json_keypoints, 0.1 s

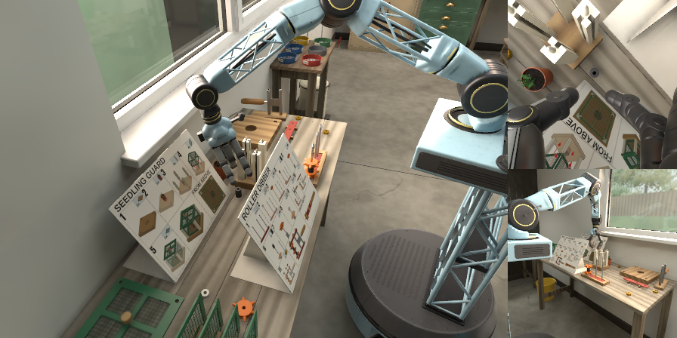R 726 388 183, -12 -21 -97, -83 56 -2, 35, tips 0 -31 176, 30 116 165, 0 28 178, -30 125 156. Camera 125 1133 877, 44 -66 -61, -84 -54 -3
{"arm": {"points": [739.7, 414.1, 299.5, 748.4, 372.9, 183.8, 702.8, 404.0, 182.5], "thumb": [0.0, -30.7, 176.3], "index": [30.3, 115.7, 164.6], "middle": [0.0, 27.8, 178.3], "ring": [-30.3, 125.3, 156.3]}}

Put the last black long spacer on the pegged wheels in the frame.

{"arm": {"points": [739.2, 420.1, 268.0, 749.2, 381.3, 151.6, 701.9, 408.6, 151.3], "thumb": [0.0, -30.6, 176.3], "index": [30.3, 120.9, 159.9], "middle": [0.0, 27.7, 178.3], "ring": [-30.3, 125.1, 156.5]}}
